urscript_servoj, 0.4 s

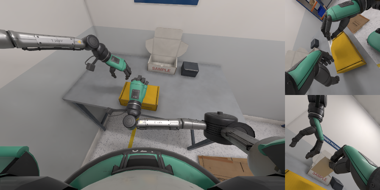R joints 41 17 -89 107 -60 -100 87, 444 21 1055, 87 -17 -46, 45 -8 89, 0, tips 15 43 123, 20 53 125, 5 54 124, -12 49 120, -28 52 109. L joints 110 43 -123 93 -52 42 114, 510 128 1033, 20 9 -98, 1 100 10, 52, tips 15 -13 124, 21 -80 125, 4 -80 125, -13 -81 121, -28 -83 109. Torso joints 367. Base. Head 0 52. Camera 86 0 1417, 60 0 -80, 0 -100 0
servoj([0.7213, 0.3023, -1.5552, 1.8756, -1.0435, -1.7466, 1.5182]) # right
rq_move(255) # right
set_thumb([0.015, 0.043, 0.123]) # right
set_index([0.020, 0.053, 0.125]) # right
set_middle([0.005, 0.054, 0.124]) # right
set_ring([-0.012, 0.049, 0.120]) # right
set_little([-0.028, 0.052, 0.109]) # right
servoj([1.9126, 0.7549, -2.1555, 1.6150, -0.9146, 0.7404, 1.9838]) # left
rq_move(117) # left
set_thumb([0.015, -0.013, 0.124]) # left
set_index([0.021, -0.080, 0.125]) # left
set_middle([0.004, -0.080, 0.125]) # left
set_ring([-0.013, -0.081, 0.121]) # left
set_little([-0.028, -0.083, 0.109]) # left
set_torso([0.367])
set_base([0.000, 0.000, 0.0000])
set_head([-0.0006, 0.8990])

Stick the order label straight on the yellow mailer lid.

servoj([0.7067, 0.2965, -1.5753, 1.8001, -1.0789, -1.7272, 1.5703]) # right
set_thumb([0.017, 0.056, 0.118]) # right
set_index([0.020, 0.040, 0.119]) # right
set_middle([0.005, 0.047, 0.121]) # right
rq_move(118) # left
set_base([0.000, 0.000, 0.0001])
set_head([-0.0024, 0.8988])
